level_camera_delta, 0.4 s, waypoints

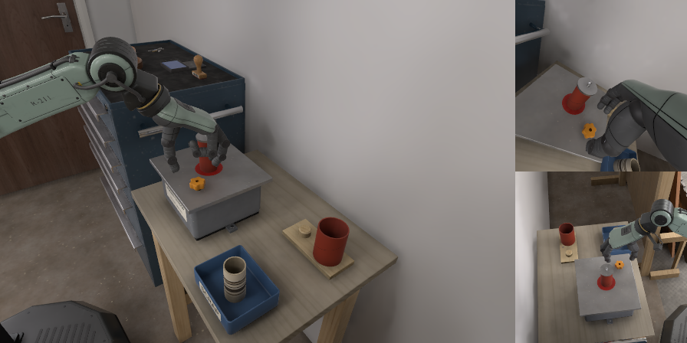R -130 387 596, -1 100 0, 90 0 43, 71, tips 19 11 149, 31 101 150, 8 101 150, -13 48 80. Camera 593, 2 57 82, 100 -3 0

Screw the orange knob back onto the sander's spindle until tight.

R500531499500500499499t500502500i500499500m500498500r500500500
